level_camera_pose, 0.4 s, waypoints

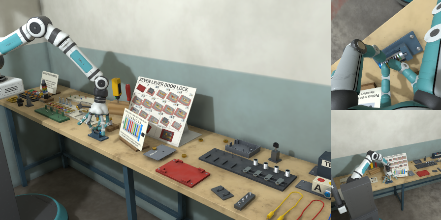R -394 701 1621, -19 96 -20, 66 28 70, 10, tips 0 -13 131, 109 -35 133, 8 10 132, -8 11 132, -105 -34 135. Base. Camera 750, -2 35 94, 100 5 0
R401675655481596480566528570010t500500500i500500500m500500500r500500500l500500500 B500500500

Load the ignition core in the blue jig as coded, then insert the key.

Rm500501500r500501500
